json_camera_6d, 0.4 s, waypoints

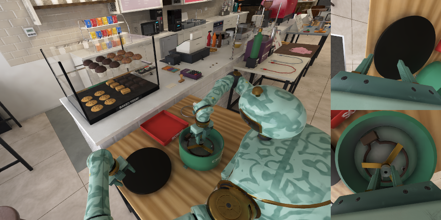R 191 163 813, 8 80 59, 87 -35 36, 27. L -183 318 714, 30 62 73, 66 -68 32, 69. Base. Camera 730, -8 -80 -59
{"right": {"position": [0.191, 0.163, 0.813], "rotation": [-0.491, -0.484, 0.724, 0.867, -0.349, 0.355], "gripper": 0.027}, "left": {"position": [-0.183, 0.318, 0.714], "rotation": [-0.695, -0.382, 0.609, 0.656, -0.685, 0.318], "gripper": 0.069}, "base": [0.000, 0.000, 0.000]}

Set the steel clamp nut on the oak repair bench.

{"right": {"position": [0.191, 0.160, 0.812], "rotation": [-0.978, -0.052, 0.200, 0.191, -0.592, 0.783], "gripper": 0.000}, "left": {"position": [-0.183, 0.318, 0.714], "rotation": [-0.695, -0.382, 0.609, 0.655, -0.685, 0.319], "gripper": 0.069}, "base": [0.000, 0.000, 0.000]}
